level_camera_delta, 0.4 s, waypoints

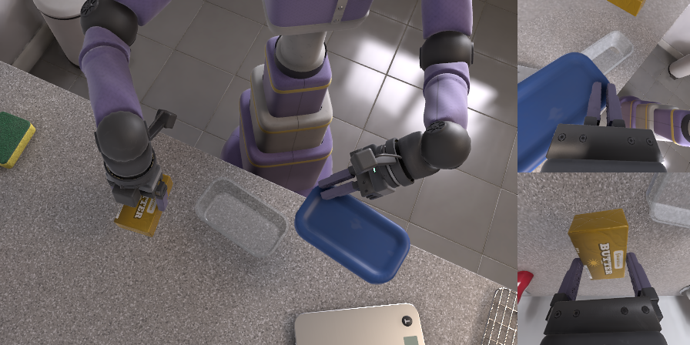R -158 709 223, -5 99 -14, 96 1 -28, 60. L 135 662 227, -78 62 -14, -18 0 98, 7. Camera 839, 4 93 35, 100 -4 0

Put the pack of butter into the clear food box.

R557498496502449499499 L500500500500500500493
